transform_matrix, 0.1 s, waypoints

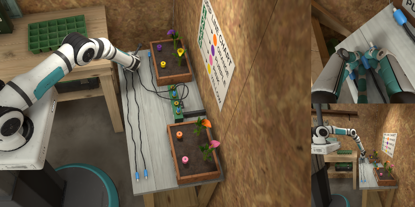R 411 651 23, -10 67 -73, 11 -73 -68, 22, tips 0 -17 147, 18 -6 147, 14 13 147, -13 14 147, -18 -6 147. Base. Camera 573 -483 1342, -1 54 -84, 100 0 -2
matrix: 0.988 0.115 -0.105 0.411 0.155 -0.726 0.670 0.651 0.001 -0.678 -0.735 0.023; gripper: 0.022; thumb: 0.000 -0.017 0.147; index: 0.018 -0.006 0.147; middle: 0.014 0.013 0.147; ring: -0.013 0.014 0.147; little: -0.018 -0.006 0.147
base: 0.000 0.000 0.000

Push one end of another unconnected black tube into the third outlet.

matrix: 0.986 0.126 -0.110 0.410 0.167 -0.724 0.669 0.652 0.004 -0.678 -0.735 0.020; thumb: 0.000 -0.013 0.146; index: 0.013 -0.004 0.145; middle: 0.011 0.016 0.145; ring: -0.011 0.016 0.145; little: -0.012 -0.004 0.145
